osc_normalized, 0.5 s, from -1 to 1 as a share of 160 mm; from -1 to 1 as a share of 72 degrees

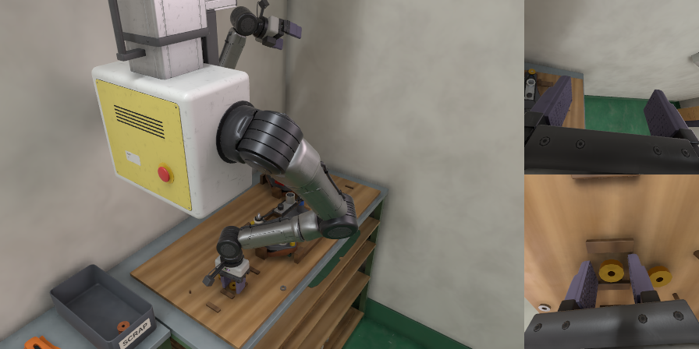R 133 -17 34, 0 0 -100, -16 99 0, 42. L 624 128 691, 82 -42 -39, -20 -85 49, 94. Base. Camera -518 -653 972, 68 53 -51, 61 -79 -1

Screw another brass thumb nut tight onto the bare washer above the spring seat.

[0.000, 0.000, 0.000, 0.000, 0.000, 0.000, 0.67, 0.000, 0.000, 0.000, 0.000, 0.000, 0.000, -1.00, 0.000, 0.000, 0.000]
